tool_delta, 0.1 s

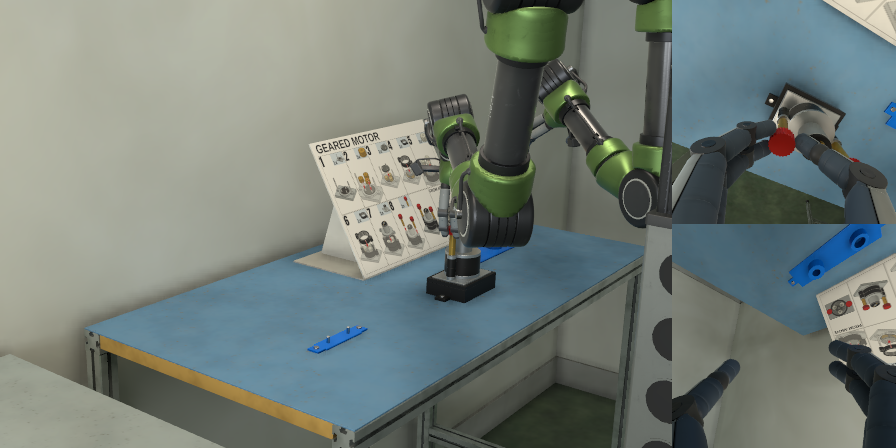R 460 384 2045, -13 68 72, -97 7 -24, 89, tips 0 -54 145, 12 53 147, -12 53 147. L 232 507 1793, 0 100 -1, 30 1 95, 19, tips 0 19 143, 12 -16 146, -12 -18 146. Base. Camera 646, 0 27 96, 100 -1 0

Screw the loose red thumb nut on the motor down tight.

R500500500500500500501t500500500i500500500m500500500 L499501500499500485482t500484494i500514495m500515494 B500500500
